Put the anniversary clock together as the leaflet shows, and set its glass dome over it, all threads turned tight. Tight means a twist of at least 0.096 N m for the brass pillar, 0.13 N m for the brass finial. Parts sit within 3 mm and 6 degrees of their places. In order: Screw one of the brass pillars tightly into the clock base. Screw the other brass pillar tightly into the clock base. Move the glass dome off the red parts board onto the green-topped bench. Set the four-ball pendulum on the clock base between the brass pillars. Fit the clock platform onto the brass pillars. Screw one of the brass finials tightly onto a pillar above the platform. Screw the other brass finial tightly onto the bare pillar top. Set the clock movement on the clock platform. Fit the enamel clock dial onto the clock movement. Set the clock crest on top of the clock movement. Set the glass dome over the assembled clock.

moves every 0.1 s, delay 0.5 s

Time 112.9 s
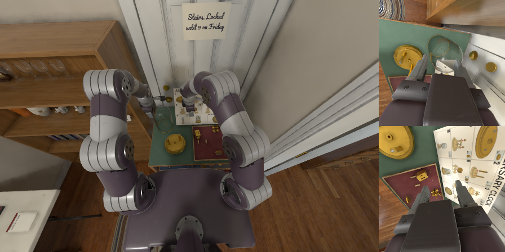C559 R502660379507596525495475597066e519561312 L440662376492597525499475597065e446557309

hold
hold
R508505496499506500497 L499498488499506500496
R519511497498514501492 L499496479498513500486
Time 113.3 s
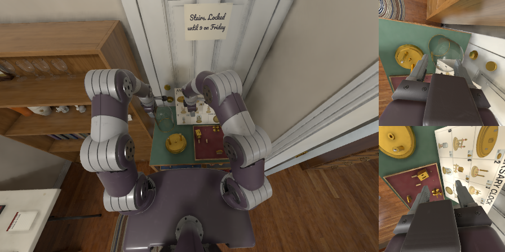C559 R502660379506597525496475597066e517561314 L440661377491597525499475597065e444557311

R529519496496523502500 L497494469497521499500
R537525495495531503495 L494493460495527499491
R542528494494535504500 L492493455495529500500
R544529493495537505494 L493493453494530500490
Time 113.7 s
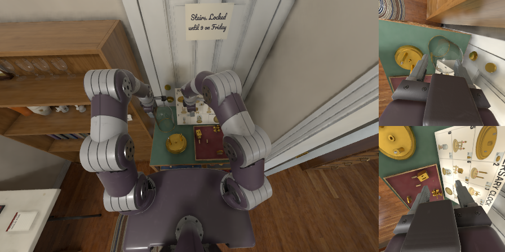C559 R504661379508597525499475597063e519561314 L441661375492597524502476597061e445556310

R545530494496537505500 L494492453494531501500
R545530494496538506495 L494493452494531502491
R543530495497538507500 L492493452494530502500
R539531495499536506500 L492493452494530502490
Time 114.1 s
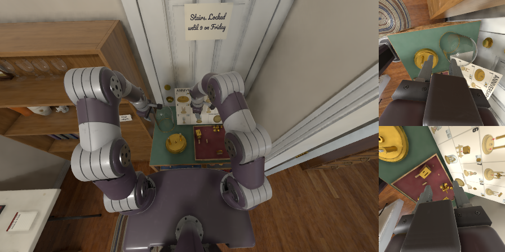C559 R519671378511599513540484590053e525566320 L439657360501598521537481591042e442549300

R530535496500527505500 L491493452495531503500
R520538496500517503500 L490493453495531504494
R510531498500508501500 L490493454495530504500
R502522499501502500497 L490493456496528504495e510489475
